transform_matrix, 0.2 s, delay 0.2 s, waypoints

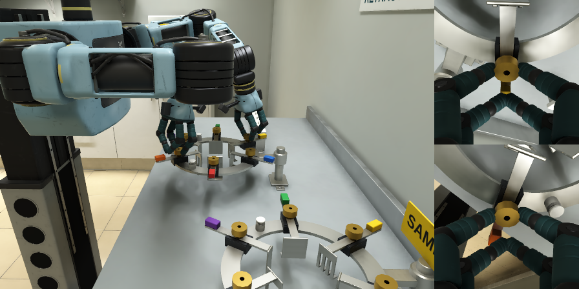R 247 4 131, -15 -19 -97, 76 -65 0, 18, tips 18 -16 129, 19 17 130, -19 5 126, -19 -4 126. L 464 134 130, 21 12 -97, -52 86 0, 18, tips 19 17 129, 19 -17 130, -19 -5 126, -19 4 126. Base. Camera 382 -721 452, -3 92 -39, 100 3 0
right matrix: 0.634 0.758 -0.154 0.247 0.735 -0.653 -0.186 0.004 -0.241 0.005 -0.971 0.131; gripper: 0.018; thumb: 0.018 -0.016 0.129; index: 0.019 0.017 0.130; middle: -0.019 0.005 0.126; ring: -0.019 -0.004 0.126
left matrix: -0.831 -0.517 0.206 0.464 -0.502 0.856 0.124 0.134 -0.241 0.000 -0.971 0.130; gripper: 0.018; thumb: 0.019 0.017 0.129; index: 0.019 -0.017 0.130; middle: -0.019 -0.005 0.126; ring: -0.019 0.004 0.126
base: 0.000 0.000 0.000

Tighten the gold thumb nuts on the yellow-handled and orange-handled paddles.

right matrix: 0.951 -0.202 -0.235 0.241 -0.196 -0.979 0.048 0.019 -0.240 0.001 -0.971 0.131; gripper: 0.003; thumb: 0.019 0.014 0.110; index: 0.019 -0.029 0.093; middle: -0.019 -0.029 0.098; ring: -0.019 0.029 0.098
left matrix: -0.834 -0.511 0.207 0.464 -0.496 0.860 0.123 0.133 -0.240 0.000 -0.971 0.132; gripper: 0.004; thumb: 0.017 -0.014 0.112; index: 0.024 0.029 0.091; middle: -0.019 0.028 0.097; ring: -0.019 -0.029 0.097
